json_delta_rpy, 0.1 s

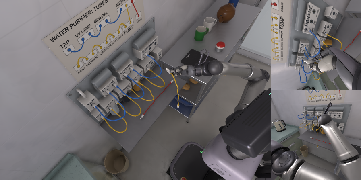R 449 -133 1179, 48 84 26, 69 -18 -70, 2, tips 13 28 105, 13 49 106, 6 38 52, -8 36 47. Base. Camera 211 270 1786, 43 -31 -85, -75 -65 -15

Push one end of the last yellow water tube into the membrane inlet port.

{"arm": {"position": {"x": 8.8, "y": -17.0, "z": -3.3}, "rotation": {"roll": 1.6, "pitch": 3.6, "yaw": -0.5}, "grip": 0.00, "thumb": {"thumb_x": 0.0, "thumb_y": -2.5, "thumb_z": 1.0}, "index": {"index_x": -0.5, "index_y": 2.5, "index_z": 1.0}}}
